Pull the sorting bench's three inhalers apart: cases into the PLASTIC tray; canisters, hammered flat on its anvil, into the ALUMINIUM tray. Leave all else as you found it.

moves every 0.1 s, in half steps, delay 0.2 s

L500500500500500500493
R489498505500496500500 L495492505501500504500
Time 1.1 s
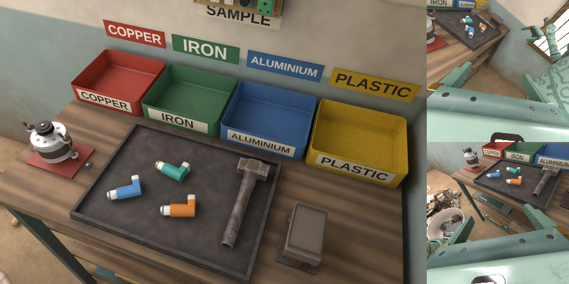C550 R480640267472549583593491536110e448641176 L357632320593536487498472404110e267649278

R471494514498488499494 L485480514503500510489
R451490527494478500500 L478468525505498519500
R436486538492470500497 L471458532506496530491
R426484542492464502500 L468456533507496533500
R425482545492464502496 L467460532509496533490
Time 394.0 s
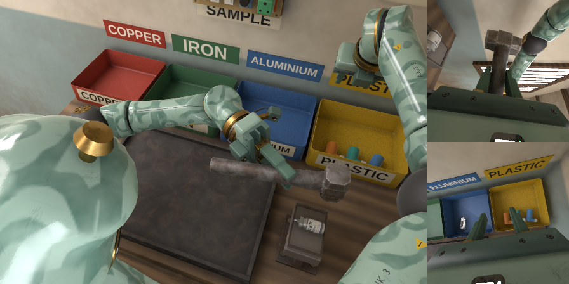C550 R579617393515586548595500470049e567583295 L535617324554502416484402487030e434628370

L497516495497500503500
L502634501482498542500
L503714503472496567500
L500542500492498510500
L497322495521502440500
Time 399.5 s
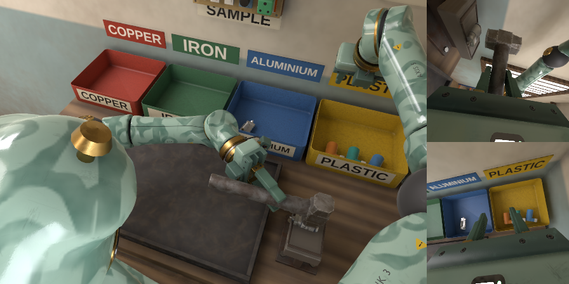C550 R579617393515586548595500470049e567582295 L533643325552507415511401499031e432634368

L491362490515502455500
hold
L501496502
hold
L497494497497502497500
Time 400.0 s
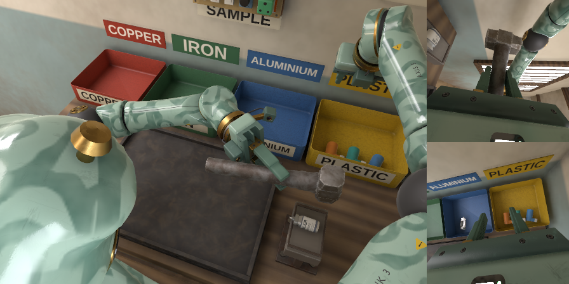C550 R579617393515586548595500470049e567582295 L532618324553503415483402487030e431629370

L496498501497504497500
L499500504497504497500
hold
L501570502489500522500
L502702501474498565500
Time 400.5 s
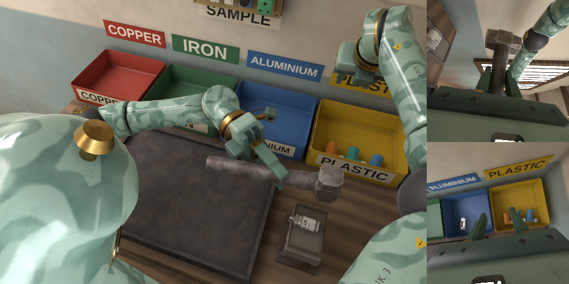C550 R579617393515586548595500470049e567582295 L532619325551502414484402488030e432629370

L500648500481498546500
L497408497508500467500
L497308495526500441500
L492362492515502457500
L495468495
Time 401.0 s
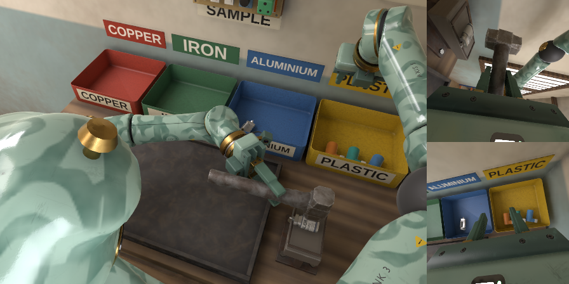C550 R579617394515587548595500470049e567583295 L533627326551503414493401492030e432635368

hold
hold
hold
L499630498482498540500
L499726498470496572500
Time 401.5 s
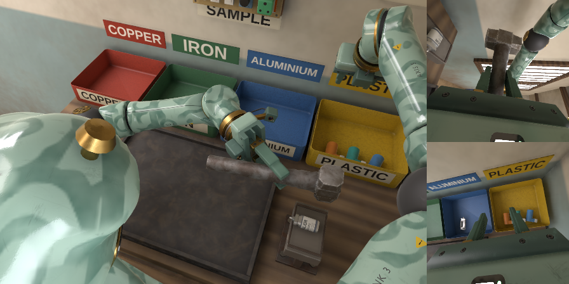C550 R579617393515586548595500470049e567582295 L533619325551503414484402488030e432629370

L498558499490498517500e495516497
L499326496521500440500e498440525
L495322491525502446500e504434524
L492424492512502476500e502474508
L498492501501500496500e501502502
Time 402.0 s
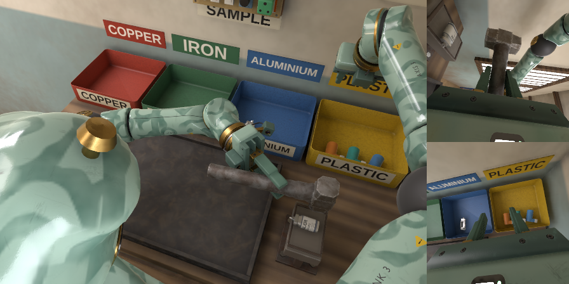C550 R579617393515586548595500470049e567582295 L533621325551500414486401491030e432632369

Le500506500
hold
L497514497497500503500
L501634502481498538500
L502716506469496564500
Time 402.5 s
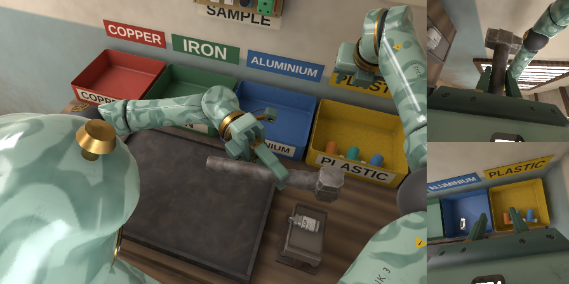C550 R579617393515586548595500470049e567583295 L532619325551502414484402489030e432628371

L498548501490498511500
L498326494522498442500
L495318491525498448500
L492424492512500476500
hold
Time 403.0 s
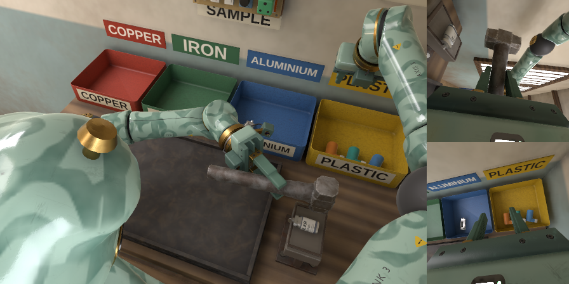C550 R579617393515586548595500470049e567583295 L533621325551498414485401493030e431634369

hold
L499492498497500497500
hold
L497494495
L498496492497498497500
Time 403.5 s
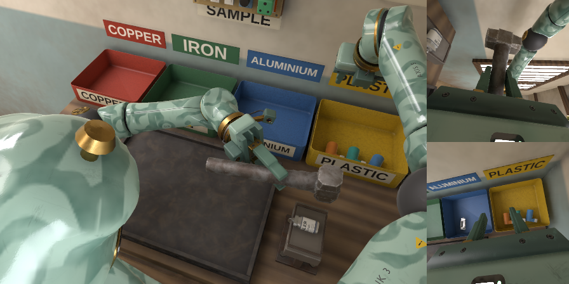C550 R579617393515586548595500470049e567583295 L532619325551500414483402490030e431630370

L497496490497496497500
hold
L498568499491500519500
L503700503473500563500
L501646504479498545500
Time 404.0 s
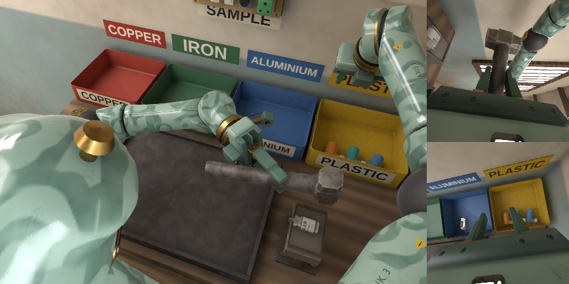C550 R579617393515586548595500470049e567583295 L532620324553500415485402491030e430631370

L497406497510500466500
L496308493528500443500
L491368490515502457500
L495470495
L501494502
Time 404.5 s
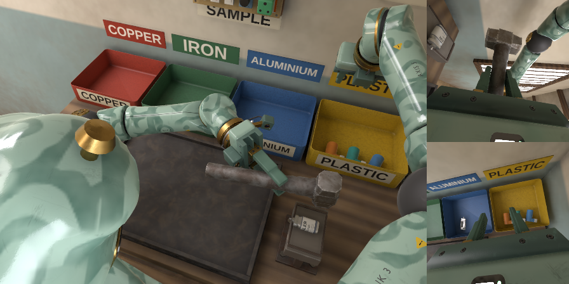C550 R579617393515586548595500470049e567582295 L532619324553500415484402489030e430631370

hold
hold
L500632500482500540500
L503728505469498570500
L501558502490500515500
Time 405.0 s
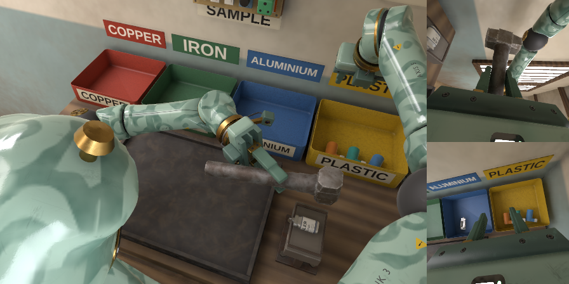C550 R579617393515586548595500470049e567583295 L532621324553500415486401491030e430631370

L498326494522500442500
L495322491525500446500
L492428492510500477500
hold
hold
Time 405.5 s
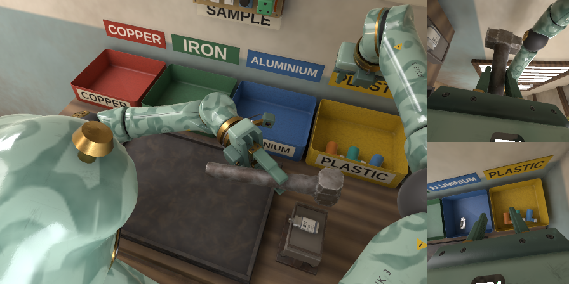C550 R578617393515586548595500470049e567582295 L532619323552499415482402490030e431632369

hold
L497492495
L499566498491500519500
L502700501473498563500
L499648498479498547500
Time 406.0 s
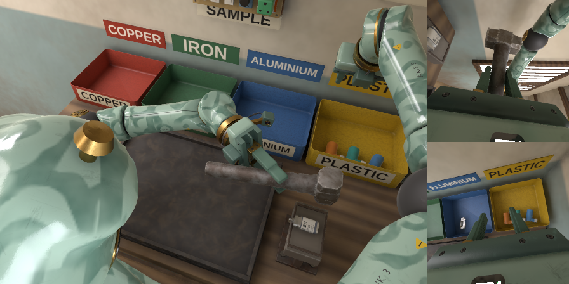C550 R579617393515586548595500470049e567582295 L532620324553500415484402491030e431631370

L496404493510500466500
L496308493528500443500
L492366492518502458500
L495468497503500487500
hold
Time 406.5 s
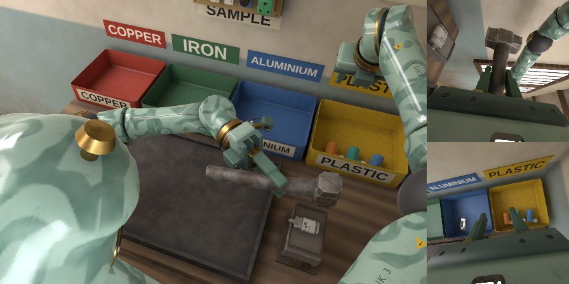C550 R579617393515586548595500470049e567582295 L532620323553501415484402489030e430632370

hold
L497492495
L497514497494500502500
L502632499480500541500
L502714501470498566500e501556473
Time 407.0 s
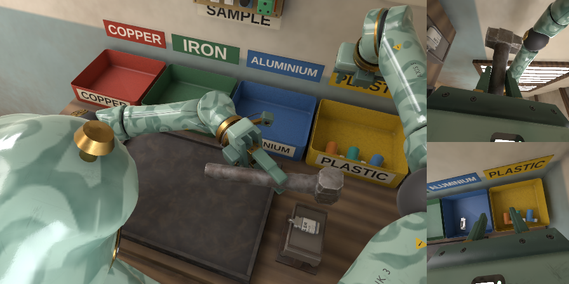C550 R579617393515586548595500470049e567583295 L532620323553500415483402489030e430631370

L501544496490500511500e499510496
L498346492520500449500e499456521
L499460496508500490500e498482509
L496640501483500546500e503538481
L499542502495500512500e498516494
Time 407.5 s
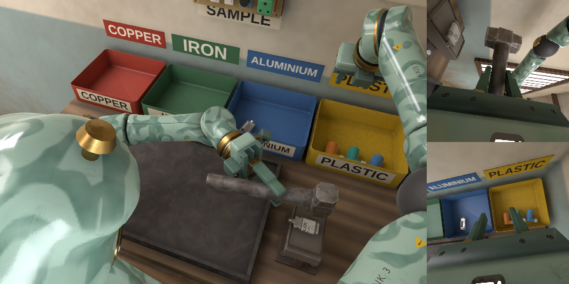C550 R579617393515586548595500470049e567583295 L532627323553500415491401495030e430635369

L499324496522500442500e499452521
L495322491522500444500e501448520
L491422490510500475500e502480508
Le500504500
hold
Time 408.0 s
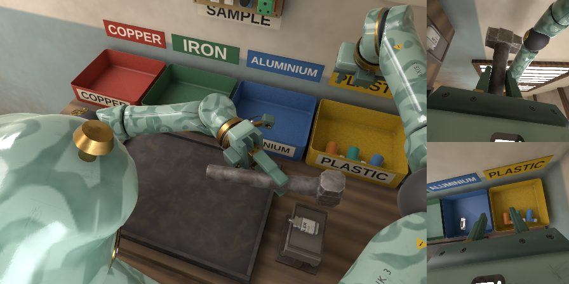C550 R579617393515586548595500470049e567582295 L532619322553500415483402490030e430631370

hold
hold
L499632504480500541500
L500730508468500573500
L497560503490500517500
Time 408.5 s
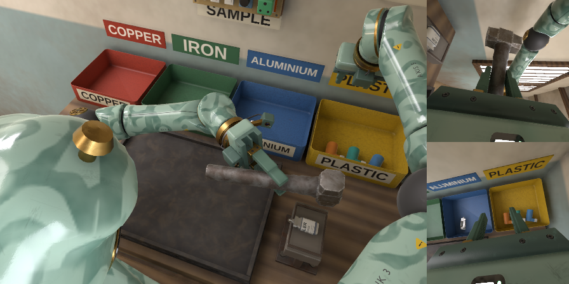C550 R579617393515586548595500470049e567582295 L532621323553500415486401491030e430630370

L496324493523500440500
L495324491525500446500
L494424491
L498492501
hold
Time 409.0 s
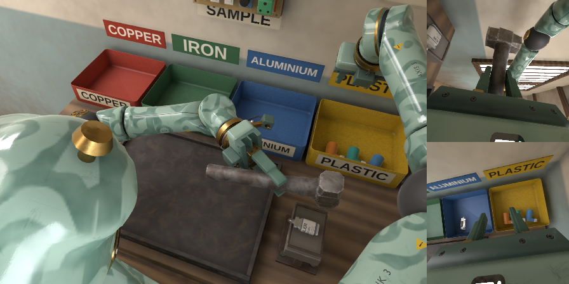C550 R578617393515586548595500470049e567582295 L531620323552499415483402490030e430631370

L498494499498500494500
hold
L500566500489500520500
L505698503471498564500
L502644499479498545500
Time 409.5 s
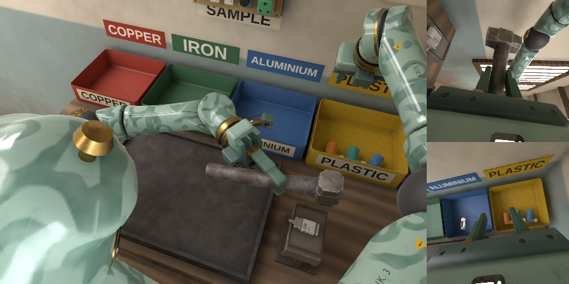C550 R579617393515586548595500470049e567582295 L531621323552500415485402491030e430631370

L498404492509500464500
L495310491528500441500
L491370490515502457500
L495466497
hold
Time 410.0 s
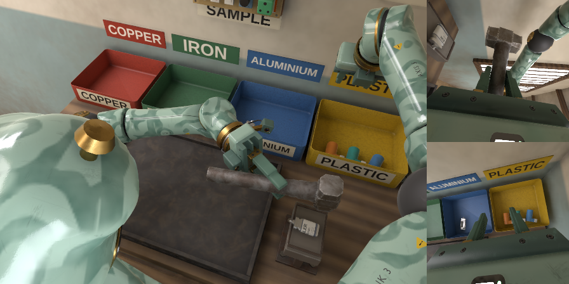C550 R579617393515586548595500470049e567582295 L532620322552500415484402490030e430632369

hold
L497492497498500494500
L497516497496500501500
L502634501482502540500
L501714502472502567500
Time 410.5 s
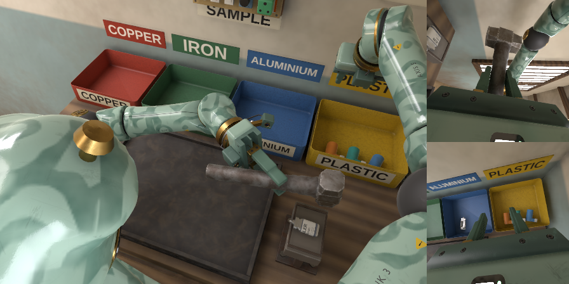C550 R579617393515586548595500470049e567582295 L532620323553499415483402490030e430631370

L497538497494500510500
L495324491523500440500
L495320491525500446500
L494426491
L498492501501500496500
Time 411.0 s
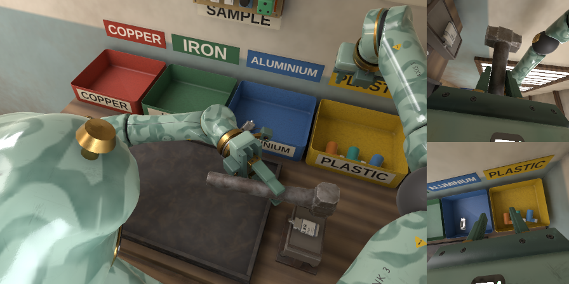C550 R579617393515586548595500470049e567583295 L532622322551499414485401492030e430635368

hold
hold
hold
hold
hold
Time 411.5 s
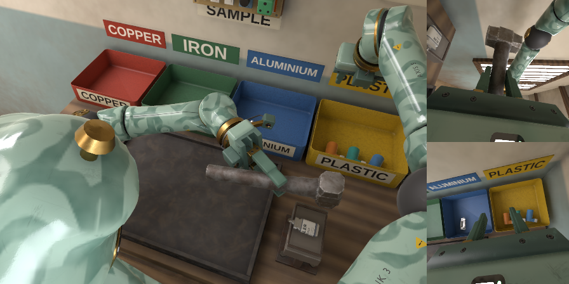C550 R579617393515586548595500470049e567582295 L531620322551500414483402489030e431631370

L500496500
hold
hold
hold
L502630506480500541500
L501724510468502573500
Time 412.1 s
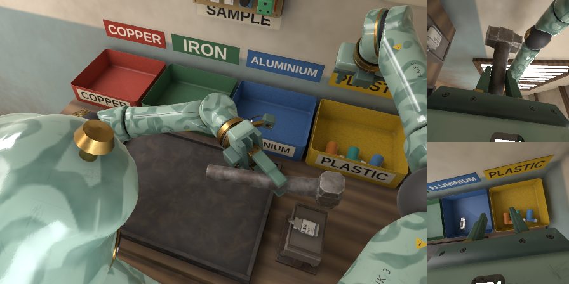C550 R579617393515586548595500470049e567582295 L532620323551500414483402489030e431631370

L499550502490502515500
L495326491521500440500
L494324487523500446500e501436527
L492430492509500479500e501468512
L496490501500500494500e501496502
